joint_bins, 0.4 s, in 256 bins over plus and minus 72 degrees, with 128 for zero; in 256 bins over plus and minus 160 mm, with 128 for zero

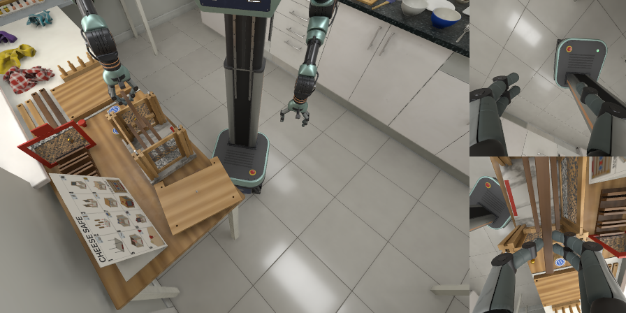R joints -30 79 127 58 -70 84, 336 -398 1073, 8 -4 -100, 72 -68 9, 11, tips 0 -14 145, 12 14 146, -12 14 146. L joints -48 12 108 9 -59 94, 113 291 829, 0 0 -100, 0 -100 0, 90, tips 0 54 145, 12 -53 147, -12 -53 147. Torso joints 934. Base. Camera 895 170 1734, -50 -12 -86, -20 98 -2

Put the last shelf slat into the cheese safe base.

141 77 133 96 91 105 0 128 128 128 128 128 128 128 128 128 129 129 127 129 128 128 182 128 128 128 128 128 128 128 128 128 128 128 127 128
